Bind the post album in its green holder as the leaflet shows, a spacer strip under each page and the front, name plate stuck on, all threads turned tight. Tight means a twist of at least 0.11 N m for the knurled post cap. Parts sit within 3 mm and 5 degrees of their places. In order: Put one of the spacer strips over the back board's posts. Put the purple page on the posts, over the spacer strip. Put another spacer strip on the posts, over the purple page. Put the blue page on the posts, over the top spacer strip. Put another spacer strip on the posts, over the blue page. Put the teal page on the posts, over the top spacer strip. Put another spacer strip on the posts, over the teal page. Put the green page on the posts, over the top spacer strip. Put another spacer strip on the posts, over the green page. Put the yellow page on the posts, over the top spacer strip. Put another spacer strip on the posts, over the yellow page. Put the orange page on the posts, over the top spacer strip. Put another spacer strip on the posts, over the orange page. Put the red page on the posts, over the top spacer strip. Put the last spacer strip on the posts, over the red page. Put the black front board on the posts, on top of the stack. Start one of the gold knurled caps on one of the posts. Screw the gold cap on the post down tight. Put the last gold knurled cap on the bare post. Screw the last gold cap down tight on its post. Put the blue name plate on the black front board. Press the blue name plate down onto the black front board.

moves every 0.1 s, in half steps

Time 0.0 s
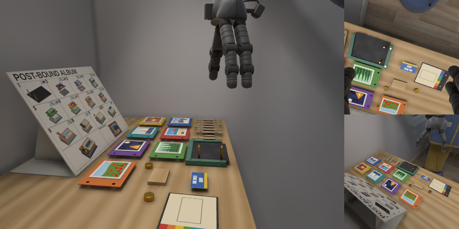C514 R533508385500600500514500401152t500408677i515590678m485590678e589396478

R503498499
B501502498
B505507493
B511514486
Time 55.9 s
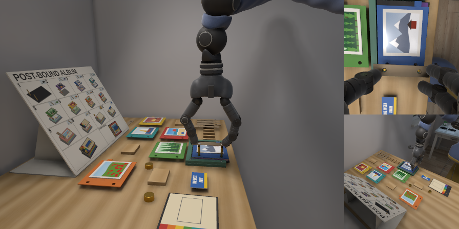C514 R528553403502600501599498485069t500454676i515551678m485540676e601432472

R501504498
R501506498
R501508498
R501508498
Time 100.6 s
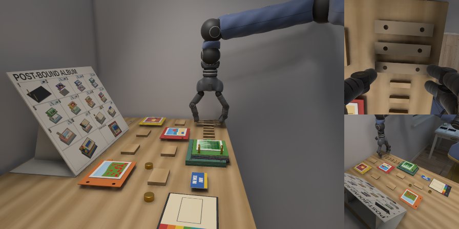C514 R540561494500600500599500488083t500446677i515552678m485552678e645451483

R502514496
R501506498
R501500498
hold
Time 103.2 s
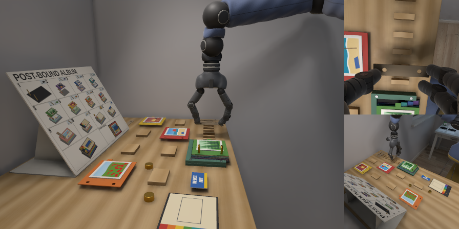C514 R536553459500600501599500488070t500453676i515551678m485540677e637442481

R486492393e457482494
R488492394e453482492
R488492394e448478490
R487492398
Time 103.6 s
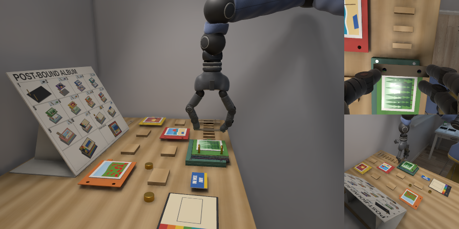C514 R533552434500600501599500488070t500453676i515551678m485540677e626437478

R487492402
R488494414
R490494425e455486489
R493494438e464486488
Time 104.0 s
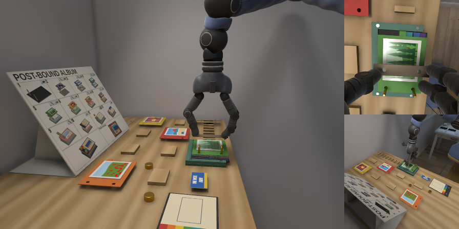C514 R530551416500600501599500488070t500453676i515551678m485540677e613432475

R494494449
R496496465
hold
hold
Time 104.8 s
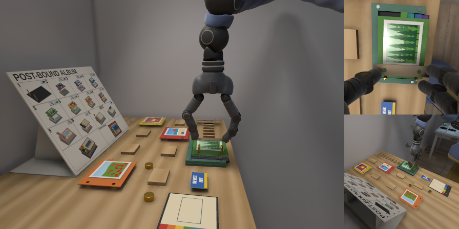C514 R529551408500600500599500488070t500453676i515551678m485540677e608430473

R502498496
hold
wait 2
R498498484
R495500472501502498500
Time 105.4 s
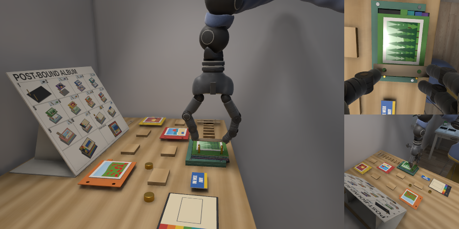C514 R529551406500600500599500488070t500453676i515551678m485540677e607430473

R494500469
R495498476
R499500487
R502502495
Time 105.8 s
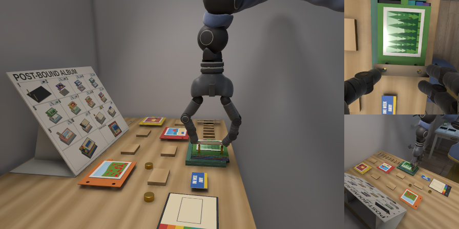C514 R528552403501600501599499487070t500453676i515551678m485540677e602429472

R501504498
R499506497
R500506496
R502506496
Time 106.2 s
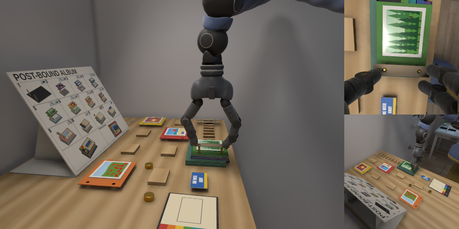C514 R528553403501600500599499487070t500453676i515551678m485540677e602430472

R501508498
R501508498e500502500
hold
hold
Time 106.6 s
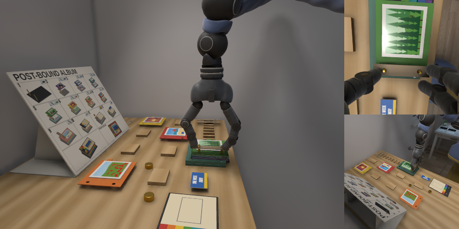C514 R528555403501600500599499487070t500453676i515551678m485540677e601430472

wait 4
R501498498
hold
hold
hold
R501506498
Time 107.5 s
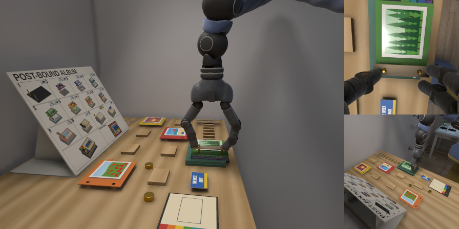C514 R528555403501600500599499487070t500453676i515551678m485540677e601430472

R501516498
R501518498
R501512498
R502504496
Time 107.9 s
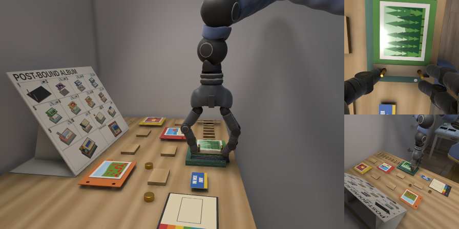C514 R528559403501600500599499487070t500453676i515551678m485540677e600433472

R502500496
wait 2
Rt500503500i500495500
Rt500499500i500501500
Rt500498500i500502500m500502501
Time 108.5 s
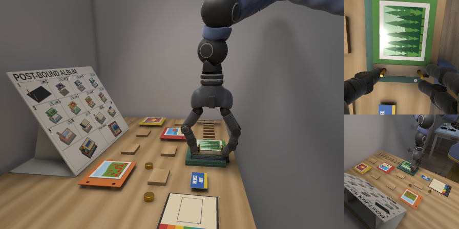C514 R528559403501600500599499487070t500453676i515551678m485540677e600433472

Rt500497500i500503500m500503501
Rt500495500i500504500m500506501
Rt500495500i500501500m500508500
Rt500496500i500499500m500508500
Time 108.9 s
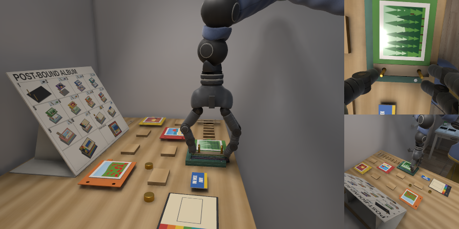C514 R528559403501600500599499487079t500448676i515554678m485547678e600433472

Rm500506500
hold
Rt500499500
R501486498m500501500
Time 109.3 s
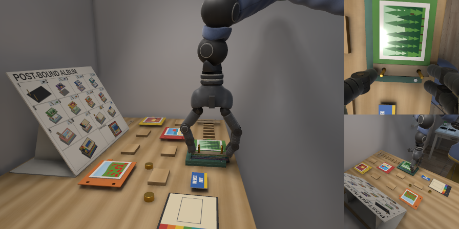C514 R528559403501600500599499487082t500447676i515553678m485551678e600433472

R501464498m500501500
R497444507
R486432527m500501500
R473444551e535482500
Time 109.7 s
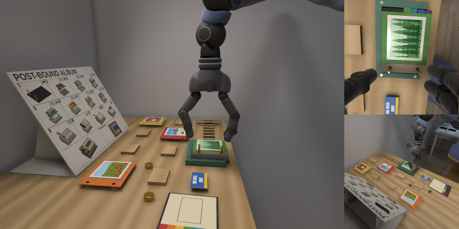C514 R526547407500600500599500487083t500446676i515553678m485552678e605429472

R464466576501500498500e527494503
R457486590m500501500e521508507
R455496596e515518511
R456498594e507514508
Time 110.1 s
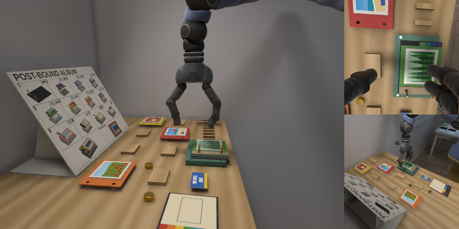C514 R517545427501600499599499487083t500446676i515553678m485552678e610429473

R456498594502500501500e502510505
R454496593e496510505
R454496593e490510502
R456498594e487508501
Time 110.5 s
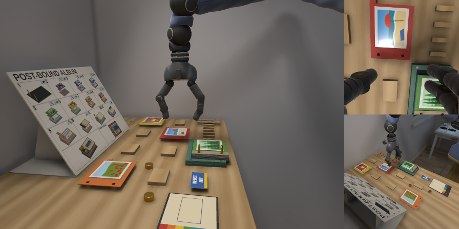C514 R507545448501600499599498487083t500446676i515553678m485552678e609430474

R455498596e480510500
R455498596e477508498
R456500594e471506496
R454498593
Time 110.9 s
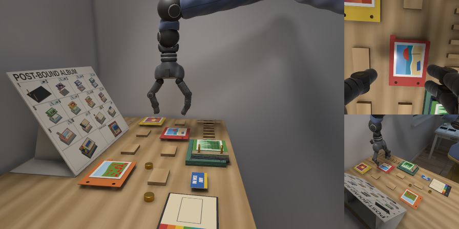C514 R498545469501600499599499487083t500446676i515553678m485552678e604431473

R454496593503500503500
R455498596
R455498596
R454500593e437510483
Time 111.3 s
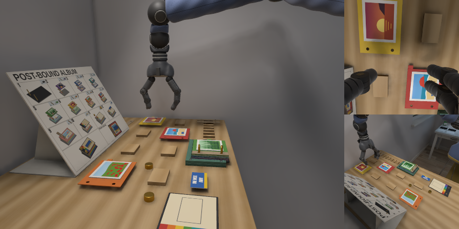C514 R488545489500600499599499487083t500446676i515553678m485552678e595433471

R455506591
R457514586
R465532574
R474540554
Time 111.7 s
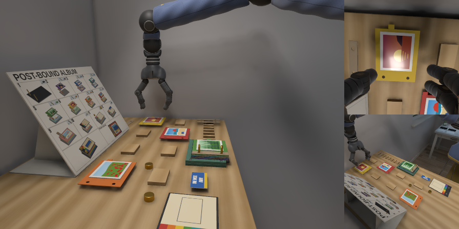C514 R479550507500600499599499487083t500446676i515553678m485552678e581438467

R484542535
R491530516
hold
R502500496
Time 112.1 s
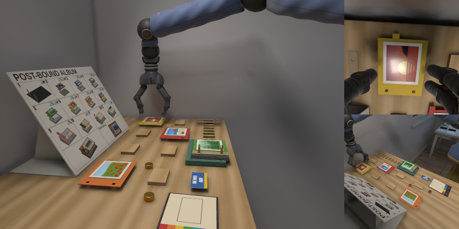C514 R477555511500600499599500487083t500446676i515553678m485552678e577442467

hold
hold
R501510494
R501522492
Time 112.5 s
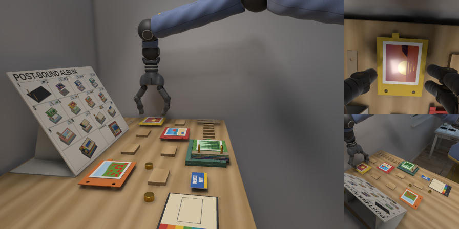C514 R477557510500600500599500487083t500446676i515553678m485552678e577443468

R502530495
R502528496e495542511
R502522496e493542510
R502516496
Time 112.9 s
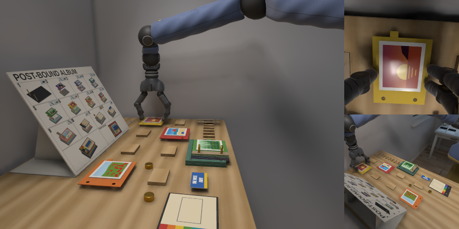C514 R477563510500600500599500487083t500446676i515553678m485552678e578448470

R502506496
hold
hold
Rt500505500i500495500m500495500
hold
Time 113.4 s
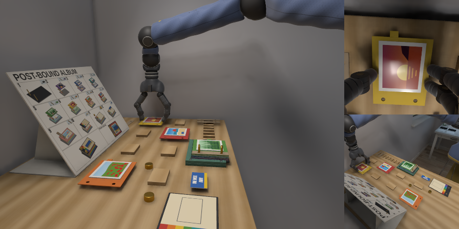C514 R478564510500600500599500487083t500447676i515552678m485552678e577449470

Rt500505500
Rt500505498i500495499m500495499
Rt500504497i500495498m500495498
Rt500501500i500499500m500499500
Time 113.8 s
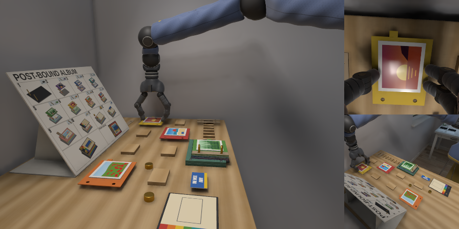C514 R478564510500600500599500487076t500451676i515549678m485549678e577449470

Rt500504501i500497500m500497500
Rt500508501i500495501m500495501
R502494496t500508500i500494500m500493500
R502484496t500510498i500491500m500490500
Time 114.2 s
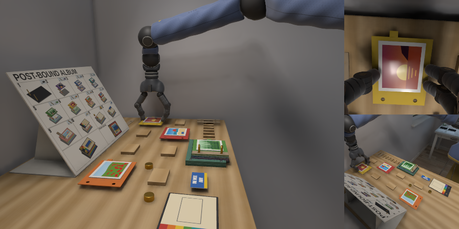C514 R478563510500600500599500487075t500451676i515549678m485549678e577449470

R505470494t500510498
R509456484
R518458469m500491499
R532466448
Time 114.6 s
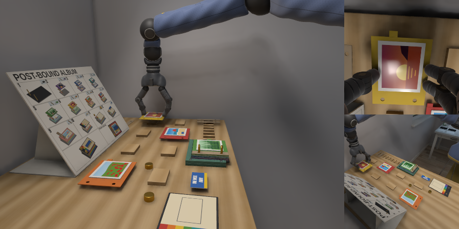C514 R480556506500600500599500487075t500451676i515549678m485549678e582445470

R544480432
R552486418
R555492411e558492517
R557492407e555490514
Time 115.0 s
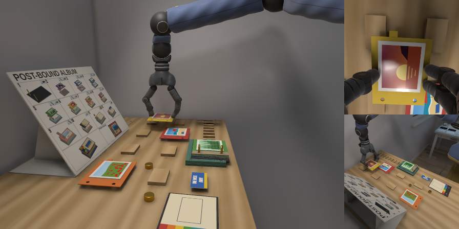C514 R491554489499600501599501487075t500451676i515549678m485549678e596441475

R557492407
R557492407
R556492409
R557494407
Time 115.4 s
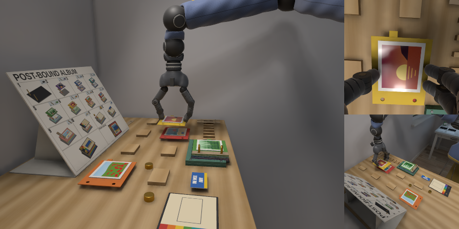C514 R504553470499600501599501487075t500451676i515549678m485549678e609441477

R557494407e536502507
R557494407e535496505
R558492405
R558492405
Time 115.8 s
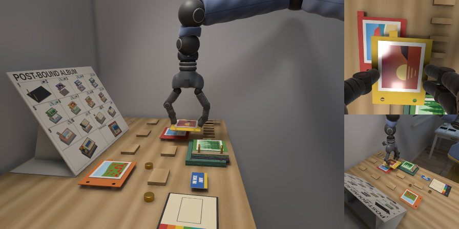C514 R516552450499600501599501487075t500451676i515549678m485549678e617440479

R555492411
R551494415e517498501
R548496423
R542494431
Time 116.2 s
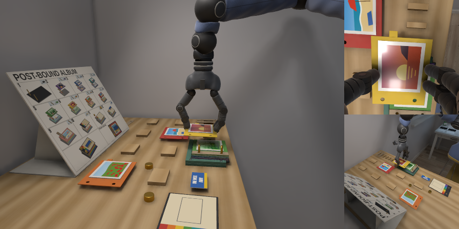C514 R526551435499600501599501487075t500451676i515549678m485549678e621439479

R534494443
R527494455
R518496469
hold
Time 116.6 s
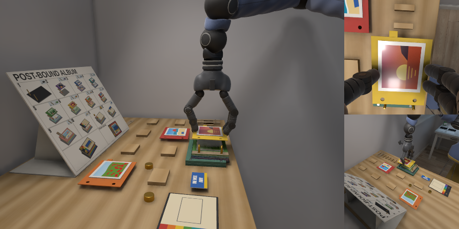C514 R532551425499600500599501487075t500451676i515549678m485549678e622439479

hold
hold
R499498487
R498498475499500497500
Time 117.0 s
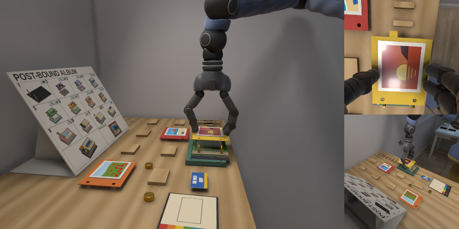C514 R532551424500600500599500487075t500451676i515549678m485549678e621439479

R499498469e480492495
R498500471499498497500e479488493
R498498475e485494495
R499498482e490504498
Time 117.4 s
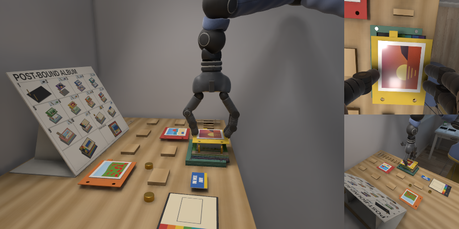C514 R531551419502600500599498488075t500451676i515549678m485549678e616436477

R500500489
R501504494
R502504496
R501506498
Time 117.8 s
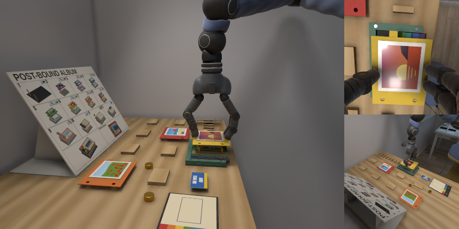C514 R531553418502600499599498488075t500451676i515549678m485549678e615437477

R501506498
R501506498
R502506496
R500506496
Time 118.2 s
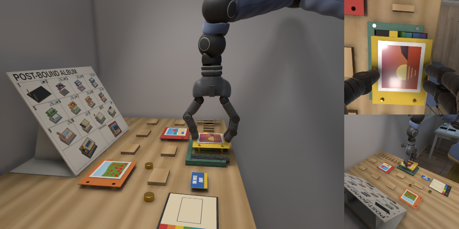C514 R531555418502600499599498488075t500451676i515549678m485549678e615438478

hold
R501498498
R501498498
hold
hold
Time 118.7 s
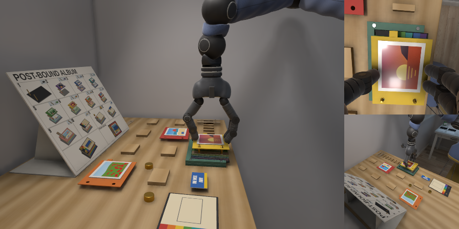C514 R531555418502600499599498488075t500451676i515549678m485549678e614439478

R501504498
R502512496
R502514496
R502512496
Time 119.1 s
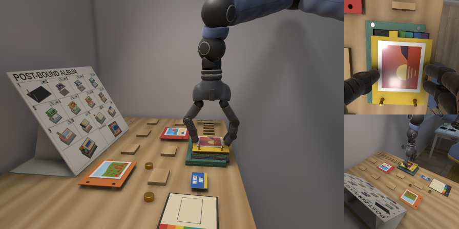C514 R531558418502600499599498488075t500451676i515549678m485549678e614440478

R501506498
hold
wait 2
Rt500505500i500496500m500496500
Rt500501500i500501500m500499500
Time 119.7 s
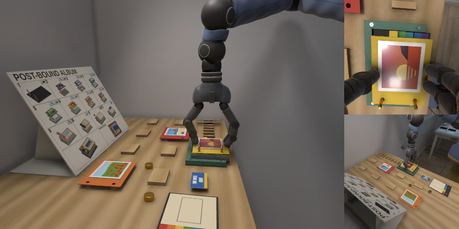C514 R531559418502600499599498488075t500451676i515549678m485549678e613441478

Rt500498501i500502500m500502500
Rt500497501i500503500m500503500
Rt500494501i500505500m500505500
Rt500496500i500503500m500503500
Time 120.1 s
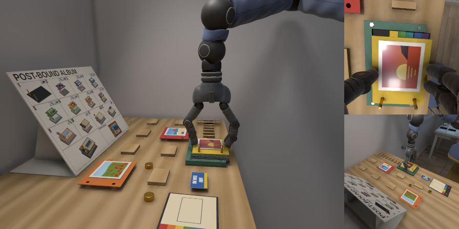C514 R531559418502600499599498488080t500448677i515551678m485551678e614441478

hold
hold
R501490503
R502474514
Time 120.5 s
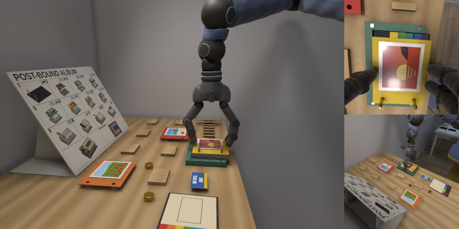C514 R531558419502600499599498488084t500445676i515553678m485552678e614440478

R505470537
R511480564e551506508
R512490586t500501500e559512509
R513496598
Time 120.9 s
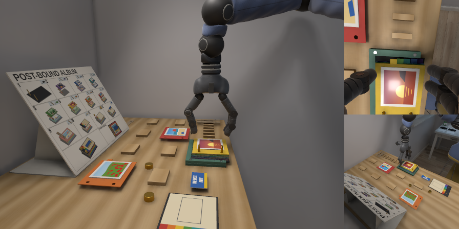C514 R533554434501600499599498488084t500446676i515553678m485552678e624441480

R515500603
R514500605
R513500604e547524508
R513500604504502502500e544518504
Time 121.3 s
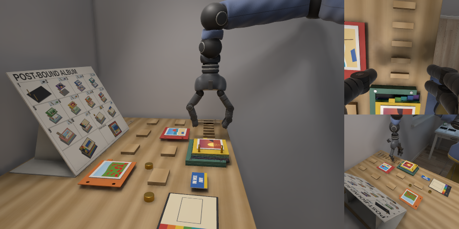C514 R536555457501600498599498488084t500446676i515553678m485552678e636447482

R513500602e538518504
R515500603e533518504
R514500605e527516503
R514498605e521516503
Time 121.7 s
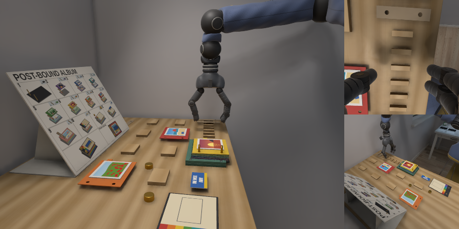C514 R538555480501600498599499487084t500446676i515553678m485552678e644450483

R512498600e514512502
R512498591e510510502
R510498577e504506502
R507498558e499506502
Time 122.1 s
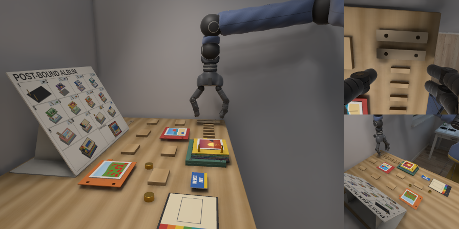C514 R541556497501600498599499487084t500446676i515553678m485552678e646452483

R504496535e497504501
R502496514502500501500e500502500
hold
hold
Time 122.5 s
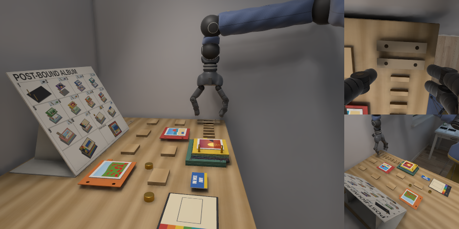C514 R541556502500600499599500487084t500446676i515553678m485552678e646452483

R500496496
hold
hold
R500496496
hold
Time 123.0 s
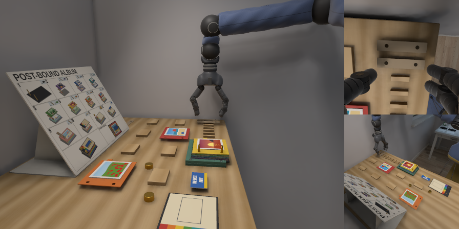C514 R541556502500600499599500487084t500446676i515553678m485552678e646452483

hold
hold
R500508500502500501500
R501522503
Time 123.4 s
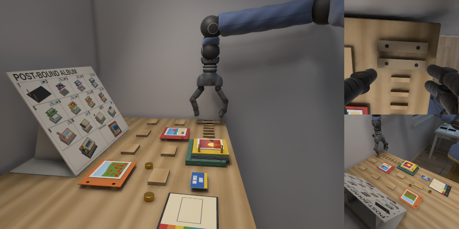C514 R541557502500600500599500487084t500446676i515553678m485552678e646452483

R501528503
R503528499
R502522496
R502514496
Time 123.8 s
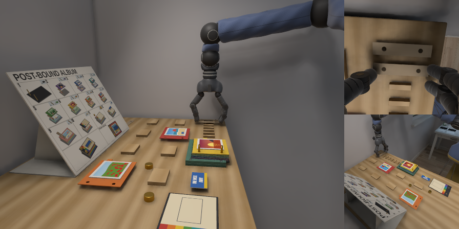C514 R541563503500600500599500487084t500446676i515553678m485552678e646455484

R501506498
hold
hold
Rt500505500i500495500m500495500
hold
